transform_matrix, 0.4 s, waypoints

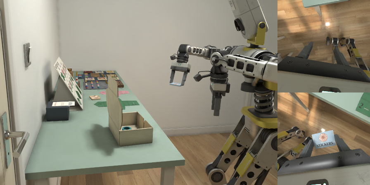R 367 -266 160, 22 26 -94, 77 -64 0, 69. L 299 291 167, 0 0 -100, -17 -99 0, 70. Base. Camera 640 1327 497, -3 -97 -25, -100 2 3
right matrix: 0.601 0.769 0.217 0.367 0.722 -0.639 0.265 -0.266 0.342 -0.002 -0.940 0.160; gripper: 0.069
left matrix: 0.985 -0.170 0.002 0.299 -0.170 -0.985 -0.001 0.291 0.002 0.000 -1.000 0.167; gripper: 0.070
base: 0.000 0.000 0.000

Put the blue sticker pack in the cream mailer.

right matrix: 0.601 0.769 0.219 0.367 0.722 -0.639 0.264 -0.265 0.343 -0.001 -0.939 0.161; gripper: 0.064
left matrix: 0.985 -0.170 0.001 0.299 -0.170 -0.985 -0.001 0.291 0.002 0.001 -1.000 0.167
base: 0.109 0.008 0.145
